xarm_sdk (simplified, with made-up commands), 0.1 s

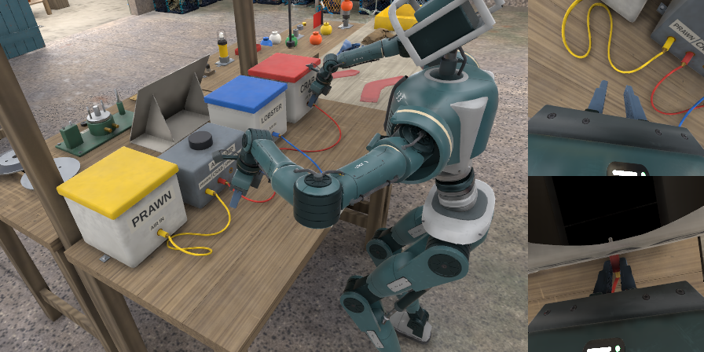R 595 -398 57, 41 -1 -91, -1 -100 0, 14. L 454 374 130, 36 11 -93, 31 -95 1, 30. Base. Camera -99 1033 816, 46 -67 -58, -85 -52 -7
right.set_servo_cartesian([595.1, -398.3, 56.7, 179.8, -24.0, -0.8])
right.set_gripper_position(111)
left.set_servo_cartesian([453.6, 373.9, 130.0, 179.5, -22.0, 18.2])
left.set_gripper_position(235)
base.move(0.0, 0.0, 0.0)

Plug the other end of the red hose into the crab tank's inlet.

right.set_servo_cartesian([594.1, -398.3, 56.7, 179.8, -24.0, -0.8])
right.set_gripper_position(235)
left.set_servo_cartesian([453.5, 374.0, 130.0, 179.5, -22.0, 18.2])
base.move(0.1, -0.1, 0.0)
